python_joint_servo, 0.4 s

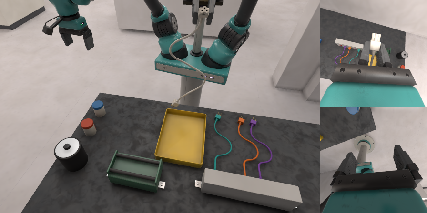R joints -4 23 84 -21 75 10, 616 -358 299, 0 0 -100, 0 -100 0, 94. L joints -27 22 90 -80 46 79, 718 142 509, 85 22 -47, 24 -97 0, 21. Camera 1175 223 683, -64 -27 -72, -37 93 -2
right.servo_j([-0.072, 0.400, 1.470, -0.361, 1.315, 0.172])
right.gripper.move(0.094)
left.servo_j([-0.464, 0.377, 1.574, -1.399, 0.802, 1.373])
left.gripper.move(0.021)

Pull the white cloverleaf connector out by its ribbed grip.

left.servo_j([-0.464, 0.377, 1.574, -1.398, 0.803, 1.372])
left.gripper.move(0.000)
